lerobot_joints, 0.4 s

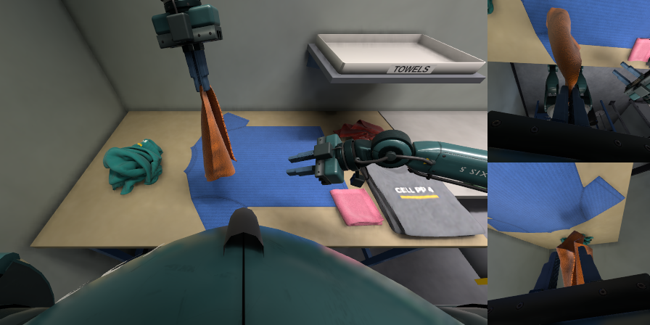R joints 74 71 -92 126 -88 30 -34, 407 -135 1052, 31 71 -63, -95 26 -17, 31. L joints 124 18 -117 70 142 -96 36, 473 88 1246, -28 -13 -95, -11 -98 16, 4. Torso joints 501. Base. Head 0 50. Camera 106 0 1424, 64 0 -77, 0 -100 0
{"right_j1.pos": 74.2, "right_j2.pos": 71.4, "right_j3.pos": -91.8, "right_j4.pos": 126.1, "right_j5.pos": -87.6, "right_j6.pos": 30.2, "right_j7.pos": -34.1, "right_grip.pos": 28, "left_j1.pos": 124.4, "left_j2.pos": 18.3, "left_j3.pos": -117.1, "left_j4.pos": 69.9, "left_j5.pos": 142.2, "left_j6.pos": -95.7, "left_j7.pos": 36.5, "left_grip.pos": 4, "t1.pos": 500.9, "forward.pos": 0.0, "left.pos": 0.0, "turn_left.pos": 0.0, "pan.pos": 0.0, "tilt.pos": 50.0}

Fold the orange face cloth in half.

{"right_j1.pos": 69.6, "right_j2.pos": 71.5, "right_j3.pos": -92.8, "right_j4.pos": 126.2, "right_j5.pos": -91.5, "right_j6.pos": 19.2, "right_j7.pos": -30.4, "right_grip.pos": 28, "left_j1.pos": 124.9, "left_j2.pos": 20.4, "left_j3.pos": -116.2, "left_j4.pos": 72.4, "left_j5.pos": 142.3, "left_j6.pos": -92.2, "left_j7.pos": 49.0, "left_grip.pos": 0, "t1.pos": 500.4, "forward.pos": 0.0, "left.pos": -0.1, "turn_left.pos": 0.0, "pan.pos": 0.0, "tilt.pos": 49.9}
